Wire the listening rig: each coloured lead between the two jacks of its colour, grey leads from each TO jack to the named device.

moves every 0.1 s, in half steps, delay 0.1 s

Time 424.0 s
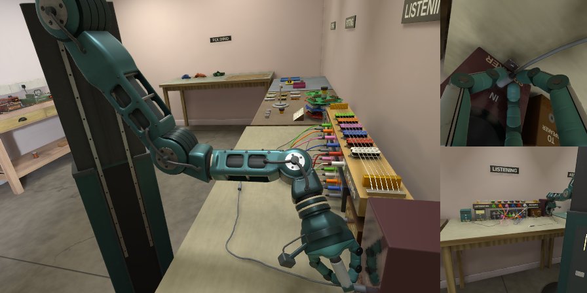C522 R549612340536592484513511598023t500479652i516509651m484509652e466556384

R449440538498490504500i502501501
R447456572495474509500i499499500
R452476604491458515500m501500500
R456494624488448517500
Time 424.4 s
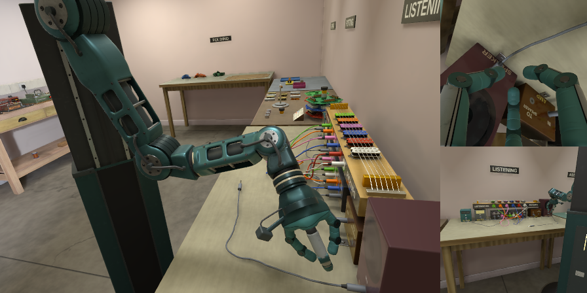C522 R539602351534593486500514599029t500477652i520512653m480511652e453562390

R459500629488446517500
R461504631491444517500
R461504631492442516500
R461504631492442516500
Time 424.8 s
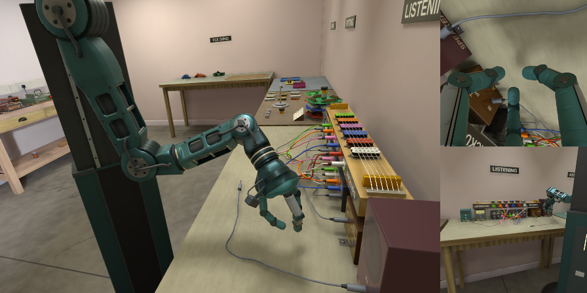C522 R530602378527596491461520590029t500477652i520511652m481511652e442564395

R462504632494442515500
R462504632497442515500
R462504632497442515500
R462502632498442514500
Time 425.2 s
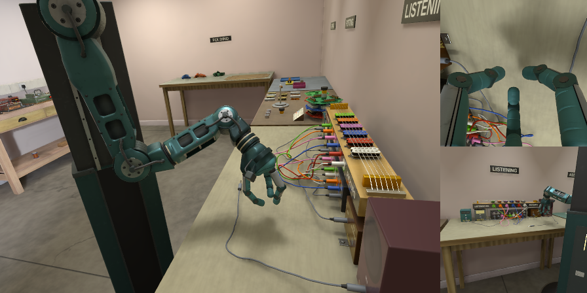C522 R522602404520598495427518566029t500477652i520511652m481511652e437565397

R462504632499440511500
R462504632502440512500
R462504632502440512500
R463502631503442510500
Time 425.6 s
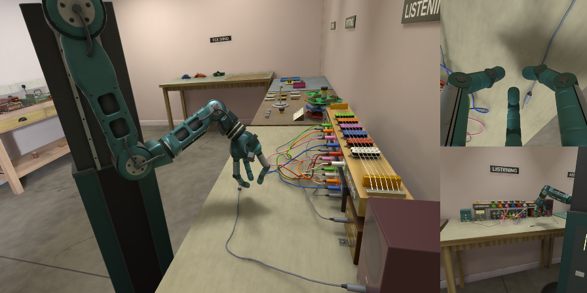C522 R514603431513599500405512530029t500477652i520511652m481511652e438565400

R466502624503446510500
R475502597503458508500
R483502565504470505500
R490502533
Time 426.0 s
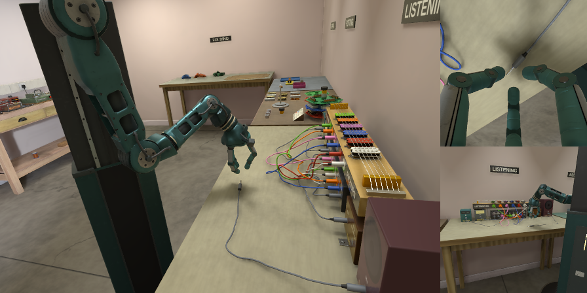C522 R507603453506600504400506497029t500477652i520511652m481511652e441564406

hold
hold
R502498499500500500500
hold
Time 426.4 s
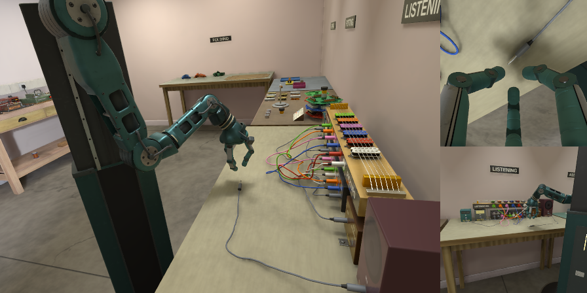C522 R506604456505600505400506493029t500477652i520511652m481511652e441564406

hold
R497520490500502500500
R495544478500506500500
R491572463500512500500
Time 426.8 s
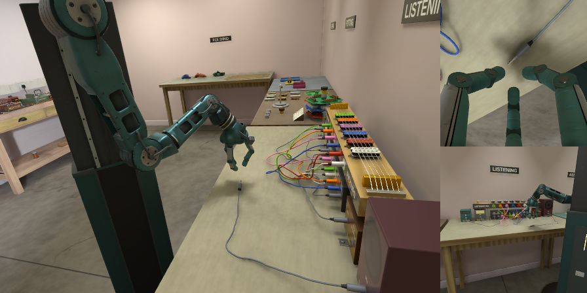C522 R506606455505600505400506493029t500477652i520511652m481511652e439564404

R491584456500514500500
R492574468
R496550485
R499524498
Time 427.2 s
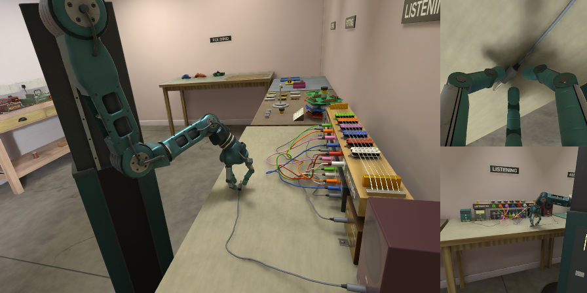C522 R505621448505600505400505501029t500477652i520511652m481511652e436565400

hold
hold
R501506502t500503500i499500501m502499500
Rt500505500i498499501m504498500
R501508502
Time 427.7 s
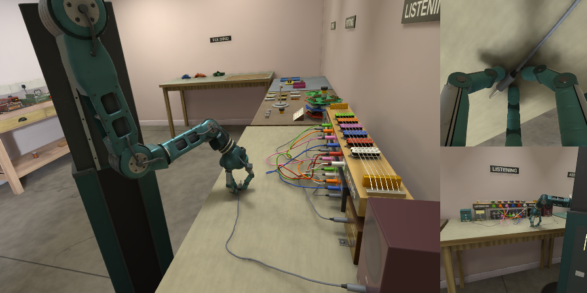C522 R504622448506600504400506500026t500479652i519511651m481511652e436565400

Rt500505500i498499501m504498500
Rt500505500i498499501m504498500
R500510503t500501500i498499501m504498500
Rt500499500i497499501m499500500
